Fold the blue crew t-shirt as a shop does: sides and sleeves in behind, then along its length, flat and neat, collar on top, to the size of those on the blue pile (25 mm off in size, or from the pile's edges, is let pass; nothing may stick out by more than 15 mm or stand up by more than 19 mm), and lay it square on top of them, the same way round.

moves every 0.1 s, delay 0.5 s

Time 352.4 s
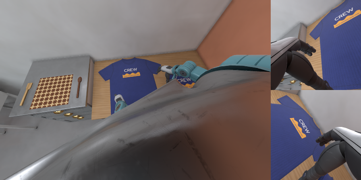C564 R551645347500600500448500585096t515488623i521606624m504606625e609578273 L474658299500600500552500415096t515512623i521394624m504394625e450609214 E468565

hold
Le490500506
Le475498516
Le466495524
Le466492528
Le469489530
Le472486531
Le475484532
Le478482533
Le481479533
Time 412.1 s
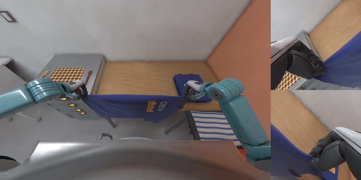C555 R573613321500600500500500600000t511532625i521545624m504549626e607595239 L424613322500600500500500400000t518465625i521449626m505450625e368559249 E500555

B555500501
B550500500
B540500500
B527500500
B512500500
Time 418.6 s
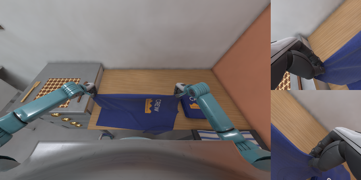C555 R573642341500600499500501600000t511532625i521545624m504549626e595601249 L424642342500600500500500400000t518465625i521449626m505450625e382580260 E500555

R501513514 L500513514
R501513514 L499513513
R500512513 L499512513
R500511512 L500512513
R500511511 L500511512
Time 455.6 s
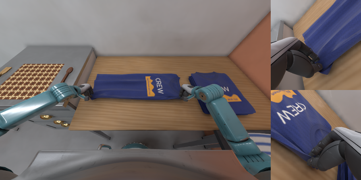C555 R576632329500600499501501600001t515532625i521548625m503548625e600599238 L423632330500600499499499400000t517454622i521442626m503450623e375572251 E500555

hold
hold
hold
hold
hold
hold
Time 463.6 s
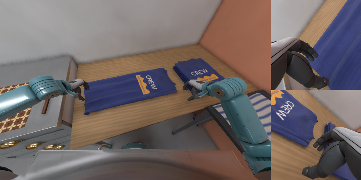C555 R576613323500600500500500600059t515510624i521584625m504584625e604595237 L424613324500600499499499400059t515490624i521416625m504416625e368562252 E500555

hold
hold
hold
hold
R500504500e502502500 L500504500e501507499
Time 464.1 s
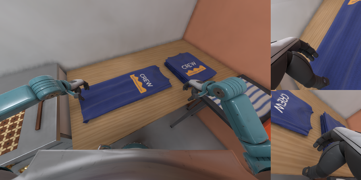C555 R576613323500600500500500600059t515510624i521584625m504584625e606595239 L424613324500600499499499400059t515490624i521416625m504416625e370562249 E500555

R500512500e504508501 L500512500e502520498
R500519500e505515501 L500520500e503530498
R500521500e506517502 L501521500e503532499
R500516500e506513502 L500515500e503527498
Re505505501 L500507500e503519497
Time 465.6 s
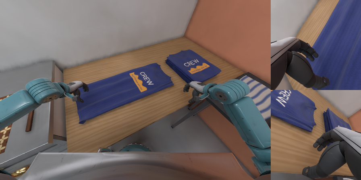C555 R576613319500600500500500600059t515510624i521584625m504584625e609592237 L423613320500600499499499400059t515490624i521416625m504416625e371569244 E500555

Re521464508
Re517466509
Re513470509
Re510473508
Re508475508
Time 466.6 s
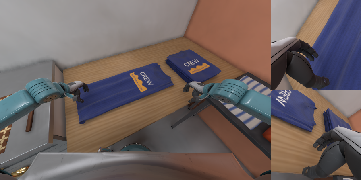C555 R576613319500600500500500600059t515510624i521584625m504584625e629561244 L423613321500600499499499400059t515490624i521416625m504416625e371569244 E500555

Re501489505
Re501489505
R500500500e501489504
Re501489504
hold
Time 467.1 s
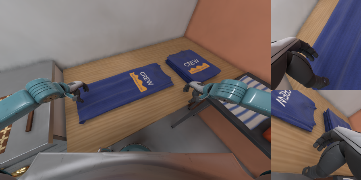C555 R576613319500600500500500600059t515510624i521584625m504584625e631552247 L423613321500600499499499400059t515490624i521416625m504416625e371569244 E500555

Re500491504
Re500489505
Re500489505
Re500491504
Re499491505
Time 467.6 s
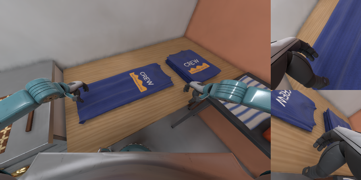C555 R576613319500600500500500600059t515510624i521584625m504584625e631547249 L423613320500600499499499400059t515490624i521416625m504416625e371569244 E500555

R494500500500502500500t500494500i500506500m500506500 L503499503500502500500t500506500i500494500m500494500
R487500501500504500500t500490500i500510500m500510500 L507499508500505500500t500510500i500490500m500490500
R481500502500506500500t500491500 L509500513500507500500
R479499502500507500500 L510500514500508500500
R476499502500508500500e487502530 L512499515500509500500
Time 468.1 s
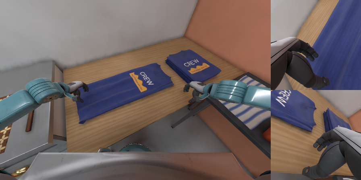C555 R576613319500600500500500600059t515510624i521584625m504584625e631542252 L423613320500600499499499400059t515490624i521416625m504416625e371569244 E500555

R474499502500509500500 L514499517500510500500
R472499503500510500500 L514499519500511500500
R470500503500510500500 L515499519500512499500
R468499503500511500500 L516499520501512499500
R467499502500511500500e467507537 L517499521501512500500
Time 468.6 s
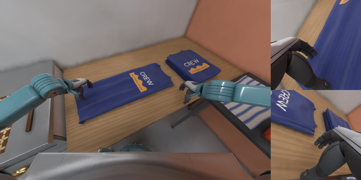C555 R566613320500600500511500599079t515500624i521594625m504594625e627543263 L428613327499600499487499401079t515500624i521406625m504406625e375573250 E500555

R465499503500511500500e463505536 L517499523500513500500
R464499503500512500500e459503535 L518499523500514500500
R463499503500513500500e456505532 L519499523501514500500
R463499504500513500500e455508527 L519499524501514500500
R463499504500512500500e454508523 L519498524500515499500
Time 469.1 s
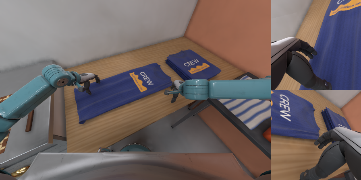C555 R550612322500600500530500595080t515499624i521594625m504594625e613547282 L437612337500600499466499406079t515500624i521406625m504406625e381577260 E500555

R462499503500512500500e452500521 L519498524500515499500
R462499503500513500500e451491519 L519499524500514500500
R463498503500513500500e451486515 L518498524501514500500
R465499503500512500500e453487511 L518500523501514500500
R466499503500511500500e456493507 L518501521500513500500
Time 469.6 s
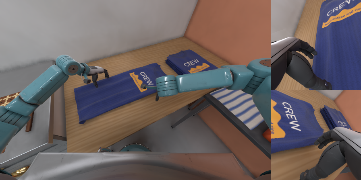C555 R531612324500600500551500586080t515499624i521594625m504594625e590550298 L447612350500600499442499418079t515500624i521406625m504406625e391577273 E500555

R468501502500511500500 L518503518500512500500
R470503502500512500500 L517505516501511500500
R473507500500512501500 L516508513501510500500
R475511499500512501500 L515511511500508500500
R479513499501512500500e472521492 L514512509500507500500
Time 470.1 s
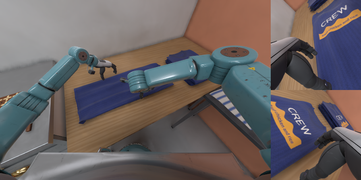C555 R512611325500600500569500572080t515499624i521594625m504594625e564545306 L457611362500600499423499436079t515500624i521406625m504406625e404575286 E500555

R481513498501511500500e475524490 L513512508500506500500
R483513497500510500500e478521489 L511511507501506500500
R485512498500509500500 L510510505500505500500
R490509499500506500500 L507507504500503500500
hold
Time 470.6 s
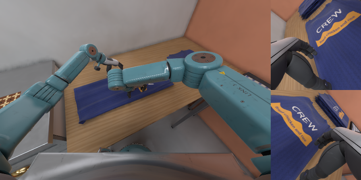C555 R498615325500600500584500555080t515499624i521594625m504594625e546552303 L465616368500600500413500450079t515500624i521406625m504406625e416572294 E500555

R499500500
hold
hold
R500502500 L500502500
R500505500 L500505500
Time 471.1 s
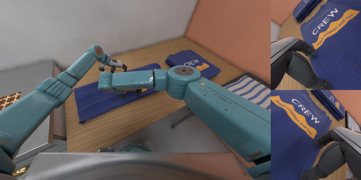C555 R491620324500600500590500543080t515499624i521594625m504594625e537559299 L469620371500600500410500457079t515500624i521406625m504406625e423571297 E500555

R500507500501500499500 L500507500501500499500
R499507500 L499508500
R499507500 L499507499
R500507500 L500506500500501499500
R500505500 L500505500
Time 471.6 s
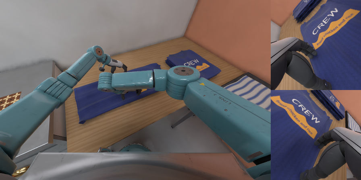C555 R491621324500600500590500543080t515499624i521594625m504594625e537559299 L469621371500600500410500456079t515500624i521406625m504406625e423571297 E500555

R500502500
hold
hold
hold
R500501500
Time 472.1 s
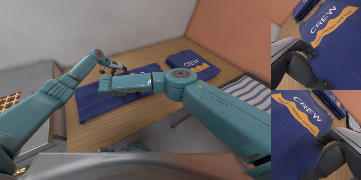C555 R491625325501600501590499543080t515499624i521594625m504594625e536561298 L469625371502600501410502457079t515500624i521406625m504406625e424572296 E500555

R500502500 L500502500
R500503500 L500503500
R500503500 L500503500
R500503500e500506498 L500503500
R500503500m500501500e500508497 L500503500
R500503500e500507497 L500503500
R500503500e500507498 L500503500
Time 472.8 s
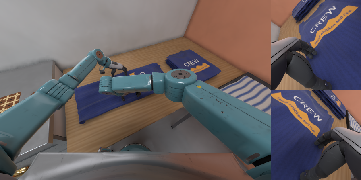C555 R491625325501600501590499543080t515499624i521594625m504594625e536562298 L469625371502600501410502457079t515500624i521406625m504406625e424573296 E500555

R500503500e500506498 L500504500
R500504500 L500504500
R500500500 L500500500t501500500
hold
L500501500
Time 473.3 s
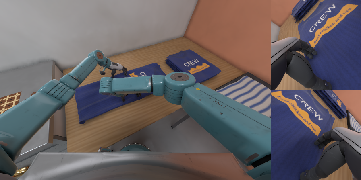C555 R491627325501600501590499543080t515499624i521594625m504594625e536565297 L469627371502600501410502457079t515500624i521406625m504406625e424573296 E500555

hold
Lm501499501
hold
hold
R501502500m499500501 L500502500m500499500
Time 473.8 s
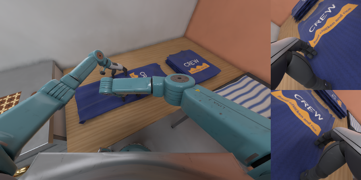C555 R491627324501600501590499543080t515499624i521594625m504595625e536565297 L469627371502600501410502457080t515501624i521406625m504406625e424573296 E500555

L500504500
R500503500t501500500
L500504499
R500503500
Rt501500501 L500505500
R500504501500500500500 Lt501500501m500499500
Ri499501500
R500504500m500500499
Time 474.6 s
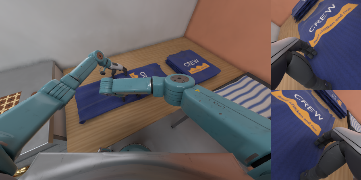C555 R491627325501600501590499543080t515499624i521594625m504594626e536566297 L469627371502600501410502457080t515501624i521406625m504406625e425573296 E500555

Rt501501500i500497500 Li500500501
Rt501506501i500494501m501498500 Lt501499500
R500504500500500499500t501511501i500491501m501496501 Lm500498500
Rt501510501 Li500502500m500501500
R501504501t501507500i500496500m500498500 Lt500494501i500506500m500503500
Rt500504500 Lt500489501i500509500m500505500
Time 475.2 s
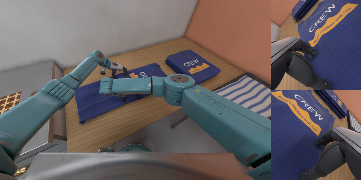C555 R491627325501600501590499543080t515500625i521594625m504594625e536566297 L469627372502600501410502457080t515501625i521406625m504406625e425573296 E500555

Rt501511500i500494500m500496500 Lt501479501i500514500m500508500
Rt501526498i500485499m500491499 Lt502466497i500521499m500512499
R501503500t503538494i500477497m500487498 Lt503463494i499522497m500513498
Rt503536491i500476495m500485498 Lt503467491i499521495m500515498
R501504501t503530489i500476493m500481497 Lt503473489i500523493m500520497
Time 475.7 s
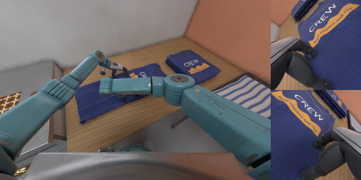C555 R491627325501600501590499544070t515504625i521587626m504591625e536566297 L469627372502600501410502457077t515500625i521409626m504408625e425573296 E500555

Rt502519492i499481494m500483498 Lt502482492i500519494m500518498
Ri499484495m500487498 L499504499t501485493i500517495m500514498
R500503500t501515494i499483495m500491499 Lt501483492i499518494m500510498
Rt501517492i500481493m500491498 L499505499t501481492i499519494m500510498
Rt502519491i500480493m500491498 Lt502479491i499520493m501510498
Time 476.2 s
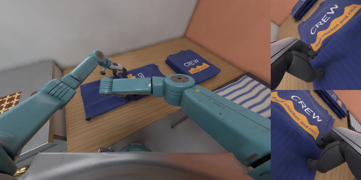C555 R491627325501600501590498543014t517540619i521564623m504574623e536566297 L469627371502600501410502457013t517460620i520436623m504427623e425573296 E500555

Rt502520491i499479492m500491498 L498506500t502478489i500521492m501511497
R499504500t501521490m501491497 Lt502476488i501522491m501511496
Rt502522489i499478491m501490497 L498507500t502475488i501522491m500511496
Rt503523489i503477491 Li502522491
L498506500t503474487i502523490m500511496
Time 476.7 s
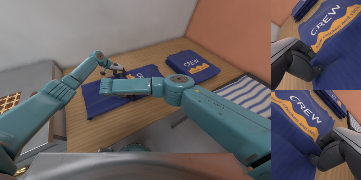C555 R491627325502600502590498543003t518542619i521560624m504561623e536566297 L470627371502600501410503457005t517460621i520440624m504440623e425573296 E500555

Rt501525488i496477490m500490496 Lt502473487
Ri501476489 Li502523490
R500504499t503526487 Lm501511495
Rm500490496 Lt503472486i501524489
L498506499m501512495
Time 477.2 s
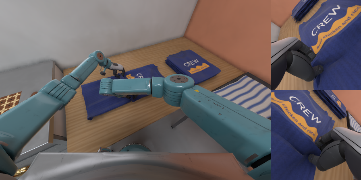C555 R491627325502600502590498543002t518541621i521559625m505557623e536566297 L470627372503600501410503457004t517461621i518442624m504442624e425573296 E500555

R500504500i499475489
L498506499t502471486
hold
Rt502528486m501490495 Li500524489
Ri500475488 L498506499m500512494
R500504500 Lt502470485i500525489
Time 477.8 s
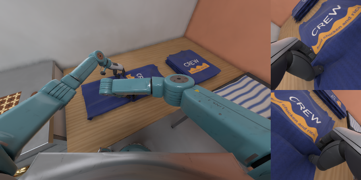C555 R491627325502600502590498543001t518541621i520558625m504556624e536566297 L470627372502600501410503457003t518461622i520442625m505443625e425573296 E500555

Rm500489495 Lm500513494
Ri500474488
L498506499i500525488
Lt502469484i500526488
hold
Lm501513494
hold
hold
Lt503468484
R500504500
hold
Li500526487
Lm502513493
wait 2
R500501499 L498503499t502467483
R500497499 L499499498
R501493498 L499495498
R501489498t502529485 L500491498
R501488498e503488506 L501488498
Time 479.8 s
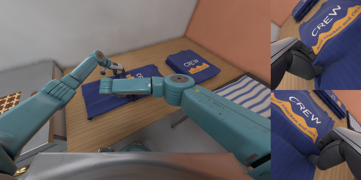C555 R491627325502600502590498543001t518541622i520558626m505556625e536566297 L470627372502600501410503457003t518462623i520443626m504445625e425573296 E500555

R501487498e502484507 L501487498
R501487498i499473487m500489494e502484506 L501488498
R501488498e502486505 L501488498
R501490498e502489504 L501490499
R501492499m500488494e501492503 L500492499
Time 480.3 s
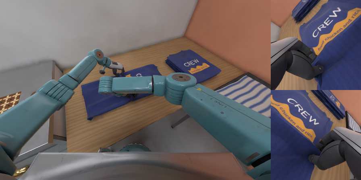C555 R491623324501600501590498544001t518541622i520558626m505556625e537563298 L470623370502600501410502457003t518461623i520443626m504445625e422573295 E500555

Re501495501
R500499499 L500499500
hold
hold
hold
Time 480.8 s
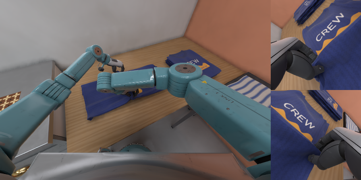C555 R492617323501600501590498543001t518541622i522558626m504556625e538556301 L470617369502600501410502457002t518461623i520443626m504445625e420572295 E500555

R500498500 L500498500
R500494500e500494498 L500493500e502496498
R500487500e500488496 L500486500501499500500e506489497
R500480500e500482494 L501480499e508481496
R500476499e500479493 L500476499e509477497
R500474500501500500500e500479494 L500473500e509475498
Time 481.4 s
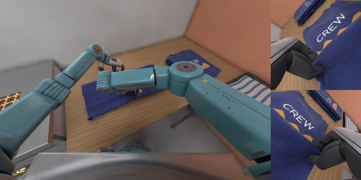C555 R492616322501600501590498544001t518541622i522558626m503556625e538556301 L470617369502600501410502457002t518461623i520443626m504445625e420572295 E500555

R500475500e500480494 L500475500e508475498
R500477500e500481494 L500477500e507475498
R500479500e500481494 L500479500e507475498
R500480500e500482494 L500480500e507475498
R500480500e500481494 L500480500e508475498
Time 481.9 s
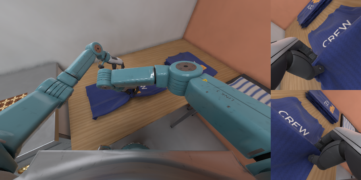C555 R492615326501600502590498544001t518541622i522558626m503556625e538556301 L470615373502600501410502457002t518461623i520443626m504445625e424571297 E500555

R500480500e499481494 L500480500e508474498
R500479500e499480494 L500479500e507473499
R500479500e500481495 L500479500e507473499
R500478500e500481495 L500478500e508474499
R500479500e499481495 L500479500e509473499
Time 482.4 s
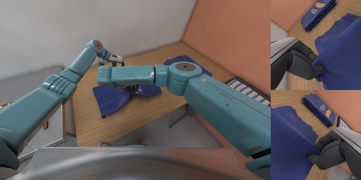C555 R492615330502600502590498544001t518541622i522558626m503556625e538557302 L470615377502600501410502457002t518461623i520443626m504445625e428569300 E500555

R500482500499500500500e499481495 L500483500e509472499
R500488500e498484495 L500488500e509475500
R500494500 L500494500e507487501
Le502498501
R500500500
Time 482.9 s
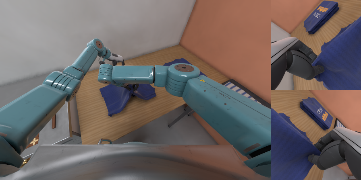C555 R492615333502600502590498544001t518541622i522558626m503556625e537559302 L470615380502600501410502457002t518461623i520443626m504445625e432567302 E500555

hold
hold
hold
hold
hold
